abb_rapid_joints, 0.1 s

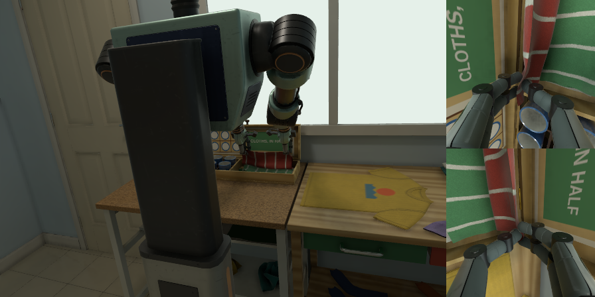R joints 45 -14 35 -16 -53 14, 732 -91 110, 49 2 -87, 87 -1 49, 0, tips 0 -7 143, 12 4 144, -12 3 145. L joints 46 -11 33 -12 -51 11, 736 114 101, 49 -3 -87, -87 1 -49, 0, tips 0 9 147, 12 -5 148, -12 -6 148. Torso joints 839. Base. Camera -664 -362 599, 88 37 -30, 36 -93 -10
T_ROB_R: MoveAbsJ [45.3,-13.9,35.4,-15.7,-52.5,14.0], vmax, fine, tool0;
T_ROB_R: g_MoveTo 0.0;
T_ROB_R: Set_thumb [0.0,-6.9,142.7];
T_ROB_R: Set_index [11.5,4.1,144.1];
T_ROB_R: Set_middle [-11.5,2.9,145.0];
T_ROB_L: MoveAbsJ [46.4,-11.3,32.7,-11.9,-50.6,10.5], vmax, fine, tool0;
T_ROB_L: g_MoveTo 0.0;
T_ROB_L: Set_thumb [0.0,9.1,147.1];
T_ROB_L: Set_index [11.5,-5.4,148.4];
T_ROB_L: Set_middle [-11.5,-6.1,147.5];
Set_torso [839.2];
Set_base [0.0,0.0,0.0];

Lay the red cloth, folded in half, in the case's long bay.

T_ROB_R: MoveAbsJ [44.0,-13.9,36.4,-15.4,-53.7,13.7], vmax, fine, tool0;
T_ROB_R: Set_thumb [0.0,10.6,132.9];
T_ROB_R: Set_index [11.5,-8.9,137.8];
T_ROB_R: Set_middle [-11.5,-12.2,136.8];
T_ROB_L: MoveAbsJ [44.9,-11.3,34.1,-11.8,-51.5,10.2], vmax, fine, tool0;
T_ROB_L: Set_thumb [0.0,-9.7,138.2];
T_ROB_L: Set_index [11.5,10.3,140.7];
T_ROB_L: Set_middle [-11.5,7.1,141.7];
Set_base [-0.1,0.2,0.0];
